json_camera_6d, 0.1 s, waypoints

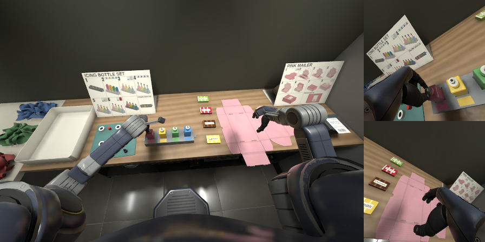R 372 10 597, 0 57 82, 18 -81 56, 68, tips 15 5 125, 24 88 125, 6 89 125, -10 41 66, -21 39 60. L -193 46 682, -1 57 82, 29 79 -54, 0, tips 15 -36 124, 16 -58 125, 7 -45 63, -10 -43 56, -22 -41 51. Base. Camera 711, 0 -57 -82
{"right": {"position": [0.372, 0.010, 0.597], "rotation": [-0.983, -0.151, 0.107, 0.185, -0.806, 0.562], "gripper": 0.068, "thumb": [0.015, 0.005, 0.125], "index": [0.024, 0.088, 0.125], "middle": [0.006, 0.089, 0.125], "ring": [-0.010, 0.041, 0.066], "little": [-0.021, 0.039, 0.060]}, "left": {"position": [-0.193, 0.046, 0.682], "rotation": [0.957, -0.235, 0.171, 0.290, 0.787, -0.545], "gripper": 0.000, "thumb": [0.015, -0.036, 0.124], "index": [0.016, -0.058, 0.125], "middle": [0.007, -0.045, 0.063], "ring": [-0.010, -0.043, 0.056], "little": [-0.022, -0.041, 0.051]}, "base": [0.000, 0.000, 0.000]}

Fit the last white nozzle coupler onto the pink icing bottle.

{"right": {"position": [0.371, 0.010, 0.596], "rotation": [-0.984, -0.144, 0.106, 0.178, -0.804, 0.567], "gripper": 0.069, "thumb": [0.015, 0.006, 0.124], "index": [0.024, 0.089, 0.125], "middle": [0.006, 0.089, 0.125], "ring": [-0.010, 0.041, 0.066], "little": [-0.021, 0.039, 0.060]}, "left": {"position": [-0.194, 0.045, 0.680], "rotation": [0.953, -0.248, 0.176, 0.304, 0.780, -0.547], "gripper": 0.000, "thumb": [0.016, -0.037, 0.124], "index": [0.016, -0.057, 0.125], "middle": [0.007, -0.045, 0.063], "ring": [-0.010, -0.042, 0.056], "little": [-0.021, -0.041, 0.051]}, "base": [0.000, -0.001, 0.001]}
